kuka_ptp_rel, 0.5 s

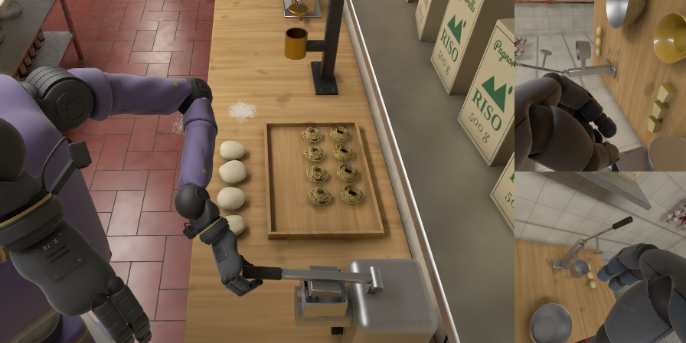R joints 116 -7 -73 56 70 -98 60, 510 65 687, 0 0 -100, 100 0 0, 83, tips 17 -11 104, 26 92 107, 7 92 107. L joints 8 67 -33 127 6 -51 6, 437 363 298, 53 52 -67, -71 70 -1, 5, tips 17 -30 105, 26 -50 106, 7 -50 106. Torso joints 646. Camera 794 4 1157, -48 49 -73, 72 70 0

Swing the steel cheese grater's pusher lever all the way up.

R: PTP_REL {A1 0.06, A2 -0.10, A3 0.02, A4 0.05, A5 0.01, A6 -0.07, A7 0.11}
L: PTP_REL {A1 9.62, A2 6.70, A3 4.56, A4 5.41, A5 10.71, A6 -6.03, A7 -6.39}
L: GRIP(0.0)
L: SET_thumb({thumb_x -0.1, thumb_y -1.3, thumb_z -0.6})
